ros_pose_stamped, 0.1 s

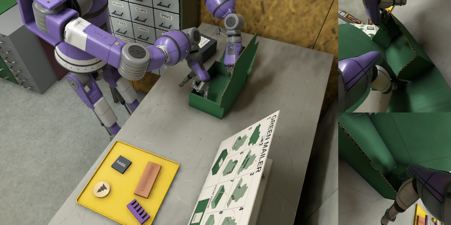R 448 26 63, -19 -46 -87, 98 -9 -17, 74, tips 15 -12 123, 14 111 121, 7 43 74, -10 40 66. L 549 229 40, 31 9 -95, -12 99 5, 0, tips 6 -38 123, 17 -47 123, 7 -45 63, -10 -43 56. Base. Camera 799 -704 914, -35 53 -77, 87 50 -5
right_pose: {position: {x: 0.4484, y: 0.0259, z: 0.0631}, orientation: {x: 0.698, y: 0.668, z: -0.237, w: 0.105}}
right_gripper: {position: 0.0742}
right_thumb: {thumb_x: 0.0147, thumb_y: -0.0120, thumb_z: 0.1230}
right_index: {index_x: 0.0140, index_y: 0.1113, index_z: 0.1211}
right_middle: {middle_x: 0.0067, middle_y: 0.0430, middle_z: 0.0744}
right_ring: {ring_x: -0.0099, ring_y: 0.0401, ring_z: 0.0660}
left_pose: {position: {x: 0.5488, y: 0.2288, z: 0.0403}, orientation: {x: -0.054, y: 0.985, z: 0.035, w: 0.161}}
left_gripper: {position: 0.0000}
left_thumb: {thumb_x: 0.0062, thumb_y: -0.0381, thumb_z: 0.1231}
left_index: {index_x: 0.0175, index_y: -0.0473, index_z: 0.1230}
left_middle: {middle_x: 0.0066, middle_y: -0.0446, middle_z: 0.0631}
left_ring: {ring_x: -0.0099, ring_y: -0.0429, ring_z: 0.0558}
base: {forward: 0.0000, left: 0.0000, turn_left: 0.000}

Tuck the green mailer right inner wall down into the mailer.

right_pose: {position: {x: 0.4486, y: 0.0175, z: 0.0614}, orientation: {x: 0.705, y: 0.676, z: -0.201, w: 0.067}}
right_gripper: {position: 0.0715}
right_thumb: {thumb_x: 0.0149, thumb_y: -0.0117, thumb_z: 0.1229}
right_index: {index_x: 0.0100, index_y: 0.1093, index_z: 0.1211}
right_middle: {middle_x: 0.0068, middle_y: 0.0430, middle_z: 0.0744}
right_ring: {ring_x: -0.0097, ring_y: 0.0401, ring_z: 0.0666}
left_pose: {position: {x: 0.5452, y: 0.2313, z: 0.0239}, orientation: {x: -0.047, y: 0.987, z: 0.040, w: 0.151}}
left_gripper: {position: 0.0002}
left_thumb: {thumb_x: 0.0200, thumb_y: -0.0763, thumb_z: 0.1033}
left_index: {index_x: 0.0236, index_y: -0.0201, index_z: 0.1054}
left_middle: {middle_x: 0.0065, middle_y: -0.0446, middle_z: 0.0630}
left_ring: {ring_x: -0.0099, ring_y: -0.0430, ring_z: 0.0558}
base: {forward: 0.0000, left: 0.0001, turn_left: 0.000}
